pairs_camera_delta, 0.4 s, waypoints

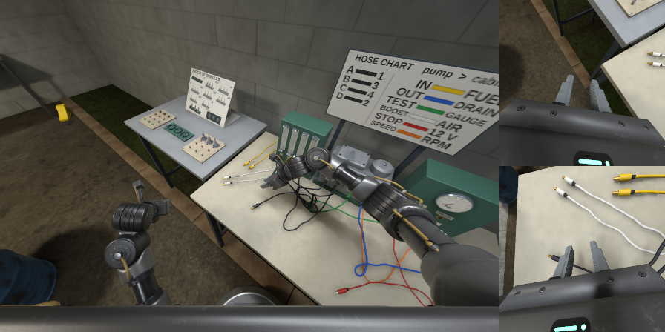R 73 81 781, -54 37 76, 47 -61 64, 31. L -342 147 646, -18 6 98, 98 -8 18, 31. Base. Head 0 48. Camera 719, 0 -67 -74

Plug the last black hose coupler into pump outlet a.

R: position x=-18 y=+40 z=-18 rotation rx=+2.3 ry=-18.6 rz=-22.3 | L: position x=+0 y=+0 z=+0 | base forward=+0 left=+0 turn_left=+0.0
